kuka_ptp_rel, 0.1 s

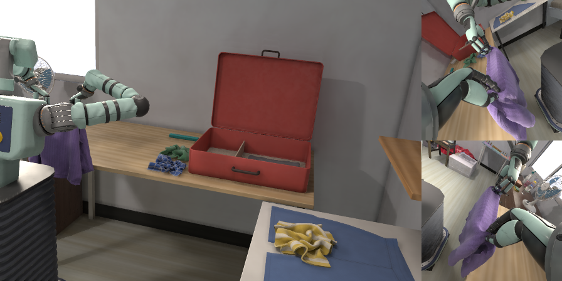R joints 86 72 -48 124 137 -82 32, 382 -101 253, -24 0 -97, 34 94 -8, 0, tips 9 36 103, 16 47 105, 3 50 105. L joints 105 74 -72 123 139 -68 21, 386 83 254, -24 0 -97, -32 95 8, 0, tips 11 -38 102, 22 -45 104, 4 -51 106. Torso joints 185. Base. Camera -1181 -1093 748, 93 20 -31, 23 -97 8

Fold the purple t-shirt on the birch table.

R: PTP_REL {A1 0.03, A2 -0.88, A3 -0.24, A4 -1.98, A5 -0.43, A6 -0.52, A7 -1.26}
R: GRIP(0.0)
L: PTP_REL {A1 -0.52, A2 -0.73, A3 0.12, A4 -1.84, A5 -0.27, A6 -0.31, A7 -1.33}
